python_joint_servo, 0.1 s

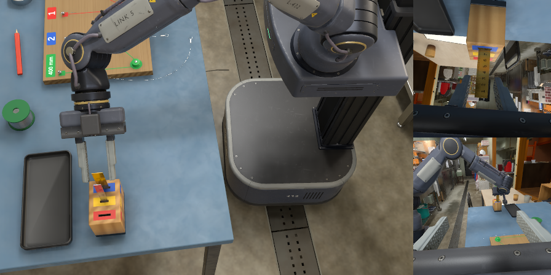R joints 20 25 8 99 60 85 52, 448 -112 301, -1 100 -7, 100 2 5, 110. L joints -4 49 -24 73 -67 68 -62, 558 493 143, -6 84 -54, -100 -8 0, 37. Torso joints 527. Camera 397 839 942, -5 -46 -88, -100 4 3
right.servo_j([0.351, 0.439, 0.147, 1.737, 1.045, 1.482, 0.908])
right.gripper.move(0.110)
left.servo_j([-0.066, 0.857, -0.411, 1.282, -1.165, 1.183, -1.090])
left.gripper.move(0.037)
torso.move(0.527)

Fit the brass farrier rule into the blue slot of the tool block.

left.servo_j([-0.072, 0.852, -0.411, 1.283, -1.164, 1.188, -1.094])
